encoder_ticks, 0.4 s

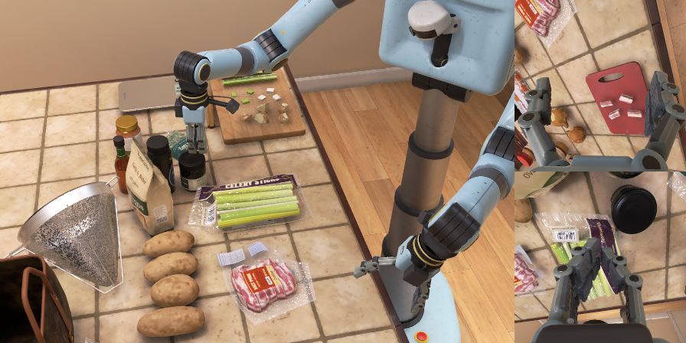R joints 21 34 92 35 -111 59, 461 -444 1082, 3 1 -100, -85 -52 -3, 2. L joints 46 -1 60 23 -100 23, 616 138 1094, 7 -39 -92, -28 88 -40, 104. Torso joints 663. Camera 1381 370 2062, -62 -43 -66, -56 83 -1
2292,2437,3090,2446,784,2725,2,2569,2032,2732,2304,905,2309,104,663

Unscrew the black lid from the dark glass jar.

2253,2502,3078,2505,822,2689,60,2569,2032,2732,2304,905,2309,104,663
